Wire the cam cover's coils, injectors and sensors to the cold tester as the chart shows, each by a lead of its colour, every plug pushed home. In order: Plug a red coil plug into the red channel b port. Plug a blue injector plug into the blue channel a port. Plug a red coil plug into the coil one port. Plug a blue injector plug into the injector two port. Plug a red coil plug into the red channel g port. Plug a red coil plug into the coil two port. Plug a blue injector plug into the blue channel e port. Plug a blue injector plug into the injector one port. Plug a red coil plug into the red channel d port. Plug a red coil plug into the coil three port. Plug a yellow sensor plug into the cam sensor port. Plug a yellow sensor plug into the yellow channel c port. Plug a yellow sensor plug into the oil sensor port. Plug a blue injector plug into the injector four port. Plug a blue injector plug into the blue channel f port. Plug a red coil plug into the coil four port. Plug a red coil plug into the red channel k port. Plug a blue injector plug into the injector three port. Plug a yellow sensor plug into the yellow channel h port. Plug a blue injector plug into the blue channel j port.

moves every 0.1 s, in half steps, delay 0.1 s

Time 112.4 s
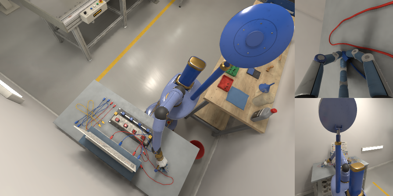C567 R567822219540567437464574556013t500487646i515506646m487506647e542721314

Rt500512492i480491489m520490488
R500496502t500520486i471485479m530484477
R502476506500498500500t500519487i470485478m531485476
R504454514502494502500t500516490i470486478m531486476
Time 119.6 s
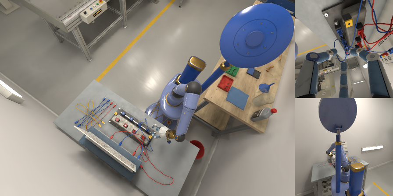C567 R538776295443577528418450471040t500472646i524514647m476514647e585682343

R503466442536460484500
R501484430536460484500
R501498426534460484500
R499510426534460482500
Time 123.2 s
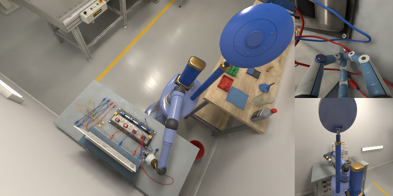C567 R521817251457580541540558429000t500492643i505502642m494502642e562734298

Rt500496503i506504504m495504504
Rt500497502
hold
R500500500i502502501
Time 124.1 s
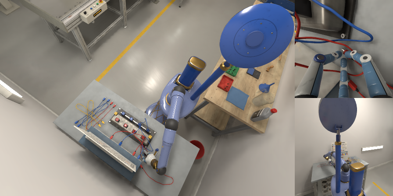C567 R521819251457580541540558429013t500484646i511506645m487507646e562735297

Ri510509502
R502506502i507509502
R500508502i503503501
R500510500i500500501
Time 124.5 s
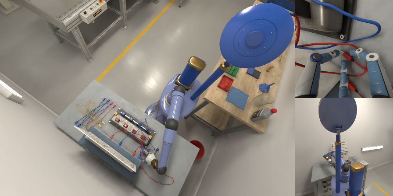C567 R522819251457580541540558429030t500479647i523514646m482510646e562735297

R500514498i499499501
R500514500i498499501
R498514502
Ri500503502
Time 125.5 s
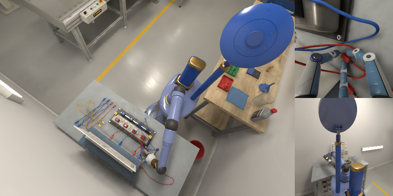C567 R522822251457580541540558429023t500480647i517507645m482510646e562736297

Rt500505500i497502501m504498500
Rt500505500i497502501m504498500
Rt500505500i497502501m504498500
Rt500501500i500503501m501500500
Rt500511494i488496494m514492492
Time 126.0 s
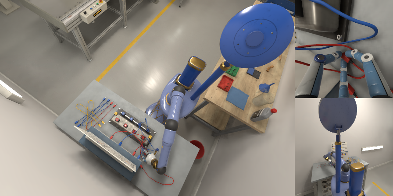C567 R522822251457580541540558429013t500486647i514505646m486508647e562736297

Rt500521488i476489485m525486483
Rt500527483i469485476m532482474
R500504500t500523485i470486477m531483475
Ri471487478
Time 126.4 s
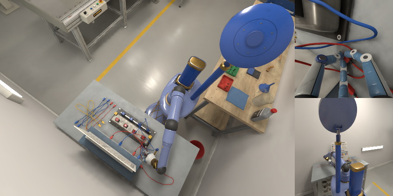C567 R522822251457580541540558429006t500492644i512503644m488506646e562736297

Rt500520487
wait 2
Rt500517489i473489481m528485479
Rt500506496i485495492m516492490
Rt500493501i499503500m501501499
Rt500489503i505507502m495504501
Rt500489503i506508502m495505501
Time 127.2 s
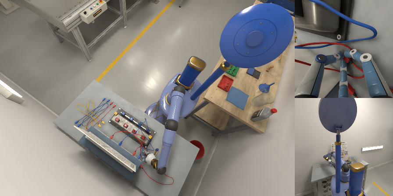C567 R522822251456580542540558429008t500490644i513502645m488506646e562737297

Rt500490503i505508502m495505501
Rt500496501i505509503
Rt500500499i505510503
Rt500502499i505510503
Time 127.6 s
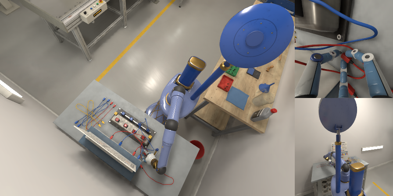C567 R522822251457580541540558429021t500479647i515505645m483509646e562737297

Ri506511504m498503501
R502506498i506511504
R504508496i507512504
R506510496i507513504
hold
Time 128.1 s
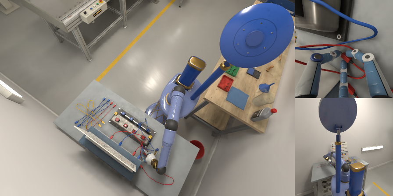C567 R522822251457580542540558429021t500481646i515506645m482509646e562737297

Ri508515505
R502508498i508516505m500503501
Ri509517505
Rt500504500i499505503m504499500
Ri498502502m505498500
Rt500504501i497502502
Rt500504500i496502501m505499500
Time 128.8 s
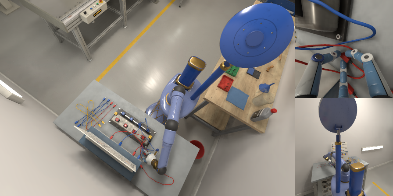C567 R523822251457580541540558429016t500483646i513504645m484507647e563737296

Rt500505498i494501498m507498497
Rt500516492i481493489m520491488
Rt500524486i471487479m531485478
Rt500526484i469486476m533483475
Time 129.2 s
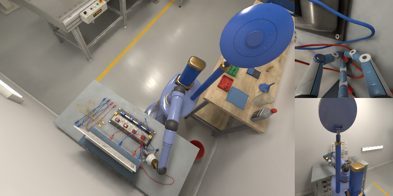C567 R523822251457580542540558429010t500486646i511502645m486505646e563737296

hold
Rt500522486
hold
hold
R514496484
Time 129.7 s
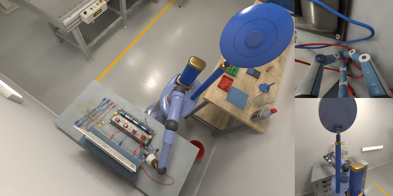C567 R522822251456580542539559429007t500490644i511501645m487505646e563738296

R526482470
R528454468500498500500
R524432474500496502500
R518432486500486504500
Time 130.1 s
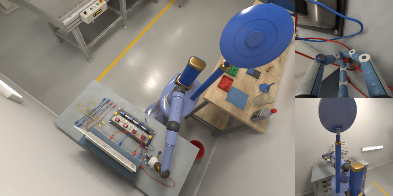C567 R527815245456580541540558429006t500490644i511501645m487505646e566739295

R512440496500474508500
R510432504502464512500e518414530
R510420508504456514500
R508416512508450514500
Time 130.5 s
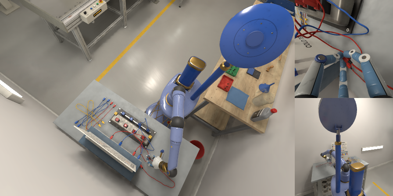C567 R530801244443576530550562440006t500491644i510501645m487505646e570725299

R506416514512450514500
R498416520514450514500
R486418526516450514500
R472426534518452514500
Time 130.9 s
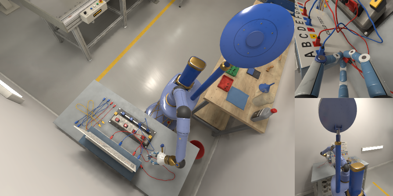C567 R529782247427567510562572468006t500491644i510501645m487505646e575705311

R460436540520454512500
R447448545522454512500
R441458547524454512500
R435466549526454510500
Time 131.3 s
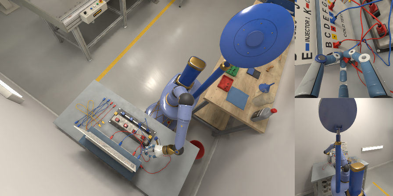C567 R519769256420559492559580502006t500491644i510500645m487505646e576691327

R431474549526454508500
R429482551526456508500
R429490553526456508500
R435510549528456508500
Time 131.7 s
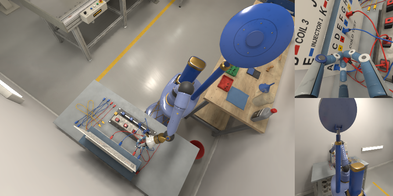C567 R504764266421557476546580538006t500491644i510500645m487505646e574683343

R443530543528456508500
R456544521526460504500
R464548502524466502500
R466540484518474502500
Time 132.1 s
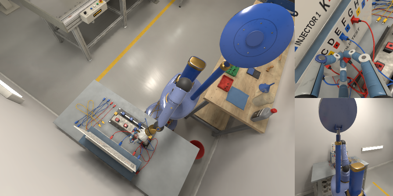C567 R493771273428559464526571565006t500491644i510500645m487505646e571681348

R468526474510482502500
R470514472504492502500
R476510474i469489477
R488504484
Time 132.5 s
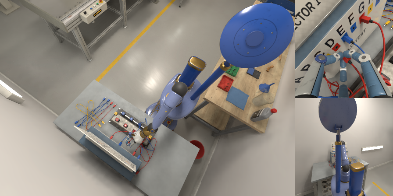C567 R487777267431561461518566573006t500491644i510500645m487505646e565685342

hold
R500498500
hold
R500500498500498500500
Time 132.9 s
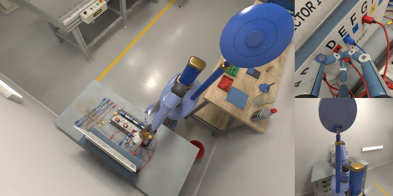C567 R486777266431561461518566573006t500491644i510500645m487505646e564686341

R494500498506496496500
R490500494510494494500
R490498490506494496500
R494498492
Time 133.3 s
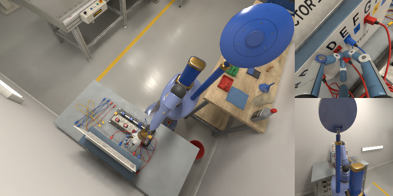C567 R484777265434565462517562576006t500491644i510500645m487505646e564687340

hold
hold
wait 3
R496498498t500519487i469490477m532484475
R494498496
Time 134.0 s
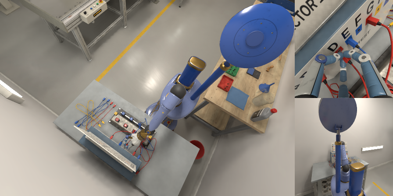C567 R484777264434565462517562576006t500491644i510500645m487505646e563687339

R494500494
R494500492
hold
hold
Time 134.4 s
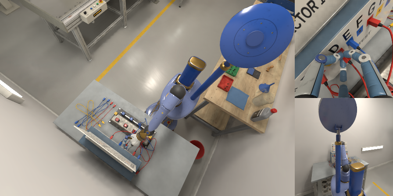C567 R483777263434565462517562576006t500491644i510501645m487505646e562688339

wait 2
R498500496
hold
R496500496
R496500494
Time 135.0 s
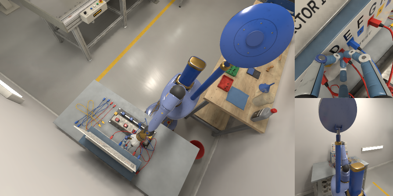C567 R483777263434565462517562576006t500491644i510501645m487505646e562688338

hold
R496500494
hold
hold
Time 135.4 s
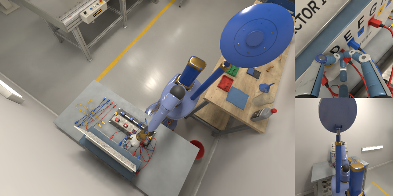C567 R482777263434565462517562577006t500492643i510501645m487505646e562688338

Rt500514492i476490484m525487483
R496502496t500505498i491497496m509495496
R500504504498498502500t500499500i500501500m500500501
R504506512496496504500t500498500i501501500m499500500
R510506522494498504500t500498499i501501499m499501499
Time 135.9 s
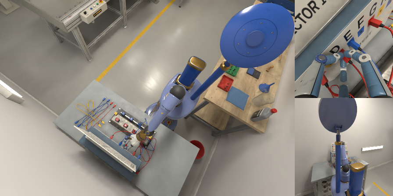C567 R483777263434564461516563576008t500491644i511501645m486506647e562688338

R516506528494498502500t500499499i501502499m499502499
R514504520
R504502508i501501500
hold
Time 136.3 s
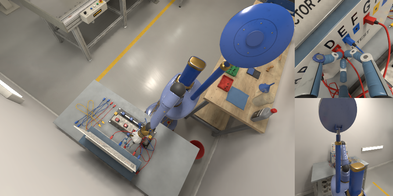C567 R485778267434561457513566574012t500488644i513503644m484507646e563686342

hold
R500504504
R500508506
hold
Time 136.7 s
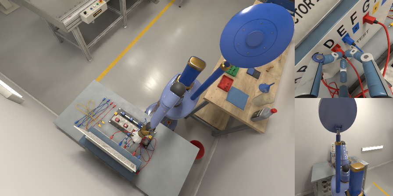C567 R485778267434561457513566574014t500487644i513503645m484507646e563686342

hold
Rt500504498
hold
Rt500497500i488498497m508497500
Rt500496500m512495497
Rt500494501i489498497m512495496
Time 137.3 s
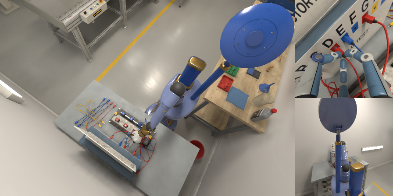C567 R485778268434561457513566574013t500485644i512503644m485507646e562686343

Rt500495501i488498496m512494494
R500502498t500497501i486499494m515494491
Rt500502500i484500493
Rt500504500i482502491
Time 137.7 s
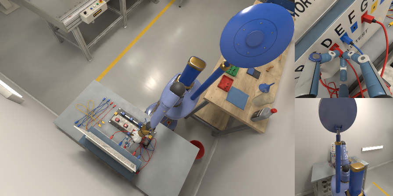C567 R485779268434561457513566574010t500479645i506500644m490504646e562686343

Ri481502490
Rt500506499i480502489
hold
hold
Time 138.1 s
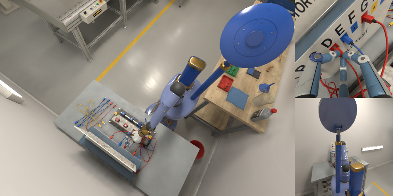C567 R485779268434561457513566574008t500481646i505501644m489504646e562686343

Rt500502498i494498497
Rt500503497i490497494
Rt500505496i487496491
R500498498t500506496i483497490
R500494498t500507497i482499490
R498496496t500507498i481500489
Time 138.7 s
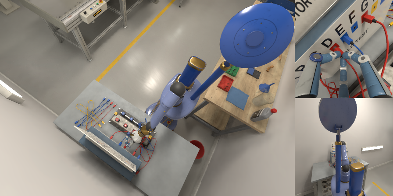C567 R485779268434561457513566574007t500483643i506501643m490504646e562686343

R496498494
R494500492
R492500490t500493504i492497496
R490500488t500488506i489494494
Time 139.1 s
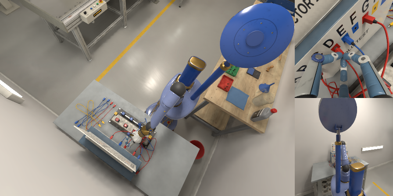C567 R485778268434562457513566574004t500488642i505503643m489506646e563686342

R490502486t500484507i488492493
R490502484t500493502i487492492
Rt500504498i487492491
R492502484t500508496i486492490
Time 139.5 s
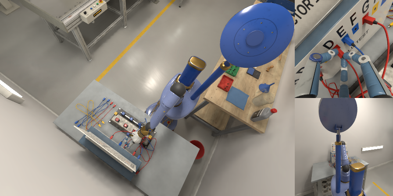C567 R485778267434562458514566574014t500474649i506503644m489507646e562686341

hold
R492500484
hold
hold
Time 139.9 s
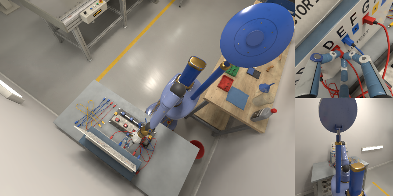C567 R484778267434562458514565574009t500482645i506504643m490507646e562686341

R492500482
R490500480
R490502480
hold
hold
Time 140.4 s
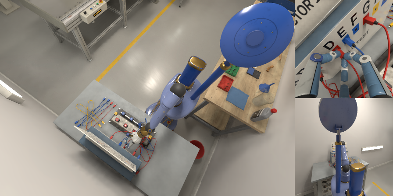C567 R484778267434562458514565574010t500482645i506505643m490508646e562687341

R492502486
R496500492
R496500494
R496500496
hold
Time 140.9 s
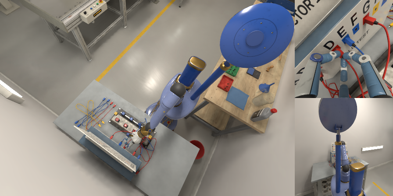C567 R484778267434562458514566574008t500482645i506502643m489505646e562686341

R498500496
Rt500503500i491500498
Rt500505499i488501498
Rt500507498i487503498
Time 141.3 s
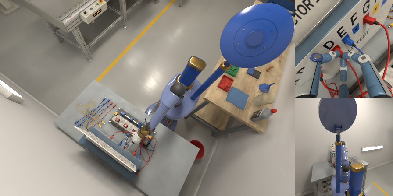C567 R484778267434562457513566574008t500481645i506501643m489504645e562686342

R494500494t500508497i485503495
R494500492t500506497i482502492
R492502490t500503498i481500490
R492502488
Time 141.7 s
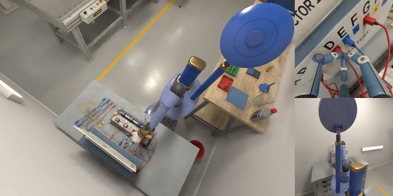C567 R484778267434562457513566574005t500487644i505504645m488507647e562686342

hold
hold
Rt500491503i495492494
R494500490t500486505i495490494
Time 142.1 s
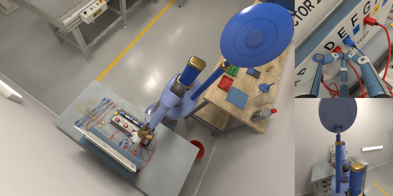C567 R484778267434562458514566574006t500488643i504505645m487508647e562686341

R494498490t500483505i494488492
R496496490t500497501i489488489
Rt500506498i487490490
R494498490t500509497i485494490
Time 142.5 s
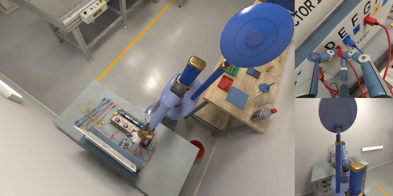C567 R484777266434562458514566574013t500475647i508500643m491505645e563686341

hold
hold
R496498492t500498502i509510503m495503501
R496498494t500492502i518515504m483509502
R498500496t500490502i523518503m479511501
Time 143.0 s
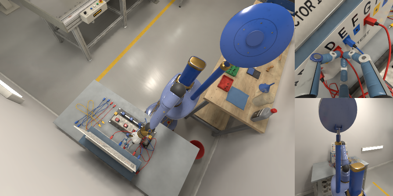C567 R484777266434562458514566574009t500482645i508502643m491506645e563686341

R500500502i515511502m484508501
R502498504i504502500m495503500
R504496504i498498500m502499500
R512490508i497497500
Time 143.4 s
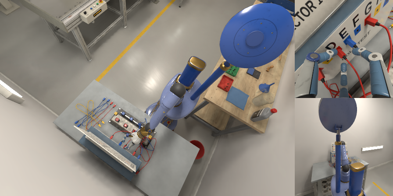C567 R484777266434562457513566574045t500472647i528517647m472516647e563686341

R524480512
R542468517500502500500
R556460515498506498500
R576464497494512496500
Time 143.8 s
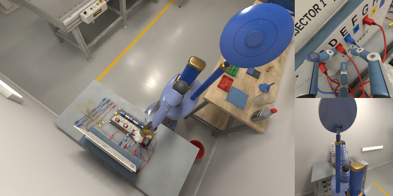C567 R489773268433561457513566574041t500472647i525514647m475514646e568683345

R592472477492518496500
R600486461492522496500
R601500453492522494500
R595512445490522496500
